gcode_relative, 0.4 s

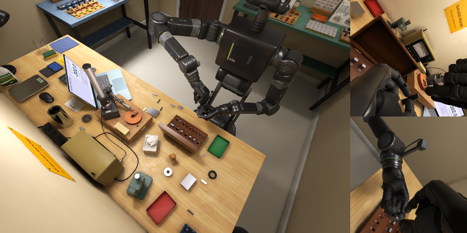R 385 -57 997, 25 7 -96, -12 99 4, 5, tips 15 32 124, 15 61 125, 6 44 74, -10 40 66, -22 39 59. L 387 -59 945, 17 -98 7, -94 -14 31, 0, tips 17 -35 106, 19 -55 108, 6 -45 63, -10 -42 56, -22 -41 51. Base. Camera 926 139 1712, -45 -29 -84, -59 80 4

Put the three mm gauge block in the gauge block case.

T1 G91 G1 X0.9 Y-0.8 Z-9.4 A1.4 B0.4 C1.4 S5.6
T2 G91 G1 X0.1 Y0.2 Z-0.4
T2 M100 (thumb) 1.0 -0.8 -0.4
T2 M100 (middle) 0.0 0.0 -0.9
T2 M100 (little) -0.5 0.0 -1.1
